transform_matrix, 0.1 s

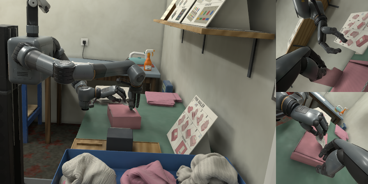R 629 -137 144, 0 -4 -100, 2 100 -4, 25, tips 17 26 123, 25 68 125, 6 68 125, -14 68 121. L 580 -38 149, 78 32 -54, -61 19 -77, 0, tips 17 -40 122, 24 -52 124, 6 -51 123, -13 -51 121. Base. Camera 636 -1641 626, 1 97 -26, 100 1 8
right matrix: -1.000 0.024 -0.005 0.629 0.025 0.999 -0.040 -0.137 0.004 -0.040 -0.999 0.144; gripper: 0.025; thumb: 0.017 0.026 0.123; index: 0.025 0.068 0.125; middle: 0.006 0.068 0.125; ring: -0.014 0.068 0.121
left matrix: 0.146 -0.608 0.781 0.580 -0.930 0.186 0.319 -0.038 -0.339 -0.772 -0.538 0.149; gripper: 0.000; thumb: 0.017 -0.040 0.122; index: 0.024 -0.052 0.124; middle: 0.006 -0.051 0.123; ring: -0.013 -0.051 0.121
base: 0.000 0.000 0.000

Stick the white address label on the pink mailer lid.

right matrix: -1.000 0.024 -0.004 0.629 0.024 0.999 -0.040 -0.137 0.003 -0.040 -0.999 0.144; middle: 0.006 0.068 0.124; ring: -0.015 0.068 0.121
left matrix: 0.153 -0.592 0.791 0.570 -0.929 0.188 0.320 -0.040 -0.338 -0.784 -0.521 0.134; thumb: 0.018 -0.043 0.121; index: 0.024 -0.048 0.123; middle: 0.006 -0.049 0.123
